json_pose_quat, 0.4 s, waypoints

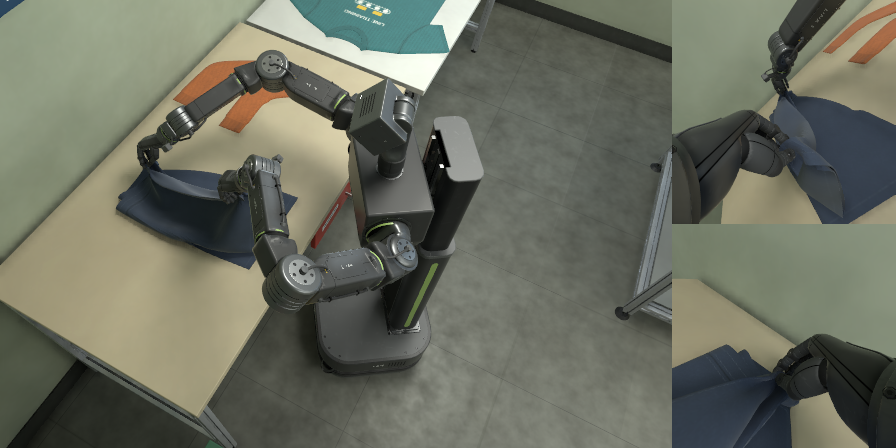R 707 -256 909, 19 29 -94, 92 -39 7, 0, tips 14 42 101, 20 50 106, 4 46 106, -11 40 103, -24 41 92. L 435 -36 1044, 0 0 -100, -82 57 0, 0, tips 17 -41 101, 20 -52 107, 4 -42 104, -10 -41 103, -24 -43 92. Base. Camera 321 739 2158, -10 -51 -86, -99 12 5
{"right": {"position": [0.707, -0.256, 0.909], "rotation": [0.067, -0.817, -0.550, -0.163], "gripper": 0.000, "thumb": [0.014, 0.042, 0.101], "index": [0.020, 0.050, 0.106], "middle": [0.004, 0.046, 0.106], "ring": [-0.011, 0.040, 0.103], "little": [-0.024, 0.041, 0.092]}, "left": {"position": [0.435, -0.036, 1.044], "rotation": [0.000, 0.465, -0.885, 0.002], "gripper": 0.000, "thumb": [0.017, -0.041, 0.101], "index": [0.020, -0.052, 0.107], "middle": [0.004, -0.042, 0.104], "ring": [-0.010, -0.041, 0.103], "little": [-0.024, -0.043, 0.092]}, "base": [0.000, 0.000, 0.000]}

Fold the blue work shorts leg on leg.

{"right": {"position": [0.708, -0.253, 0.909], "rotation": [0.065, -0.817, -0.550, -0.162], "thumb": [0.017, 0.062, 0.088], "index": [0.017, 0.029, 0.097], "middle": [0.004, 0.036, 0.100], "ring": [-0.011, 0.040, 0.102], "little": [-0.024, 0.042, 0.092]}, "left": {"position": [0.436, -0.033, 1.043], "rotation": [0.001, 0.465, -0.885, 0.003], "thumb": [0.017, -0.061, 0.088], "index": [0.016, -0.028, 0.096], "middle": [0.004, -0.037, 0.101], "little": [-0.023, -0.043, 0.092]}, "base": [-0.004, -0.006, 0.000]}
